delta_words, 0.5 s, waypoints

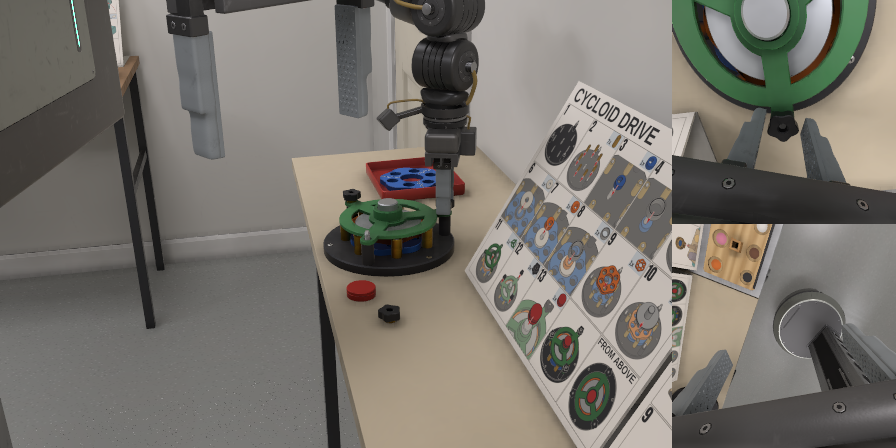R -39 134 505, 0 100 0, -74 0 -68, 110. L 144 443 1136, 0 100 0, 22 0 97, 36. Base. Camera 511, -2 38 92, 100 5 0

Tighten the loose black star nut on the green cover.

R right 0 L right 0 close 36 B500500500
